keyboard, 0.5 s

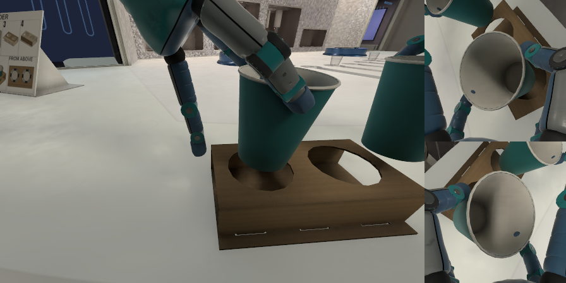R 207 30 157, -76 64 -7, -9 0 100, 67, tips 0 -41 122, 90 0 114, 0 39 121, -93 0 112. L 51 31 148, 76 64 7, 8 1 -100, 69, tips 0 41 124, 93 0 112, 0 -42 124, -92 0 112. Base. Head 0 31. Camera 1125, 0 52 85, 100 0 0

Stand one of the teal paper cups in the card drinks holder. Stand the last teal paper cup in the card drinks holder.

R> x4 L> a5 f45 w2 x2
